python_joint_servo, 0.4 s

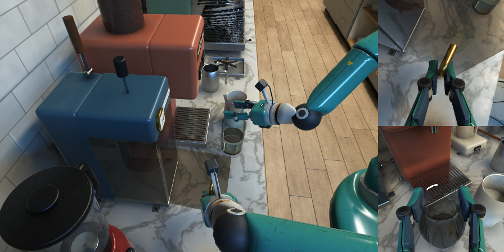R joints -13 16 128 -120 58 131, 563 -270 1085, 81 -46 -37, -50 -87 0, 50. L joints -7 36 77 25 53 -79, 609 42 1066, 22 -66 -72, -95 -32 0, 8. Torso joints 530. Camera 589 367 1639, 14 -69 -71, -99 -15 -4
right.servo_j([-0.235, 0.277, 2.232, -2.086, 1.005, 2.286])
right.gripper.move(0.050)
left.servo_j([-0.130, 0.620, 1.351, 0.442, 0.927, -1.380])
left.gripper.move(0.008)
torso.move(0.530)

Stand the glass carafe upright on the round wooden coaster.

right.servo_j([-0.235, 0.275, 2.235, -2.084, 1.003, 2.283])
right.gripper.move(0.080)
left.servo_j([-0.131, 0.616, 1.355, 0.440, 0.927, -1.377])
left.gripper.move(0.000)
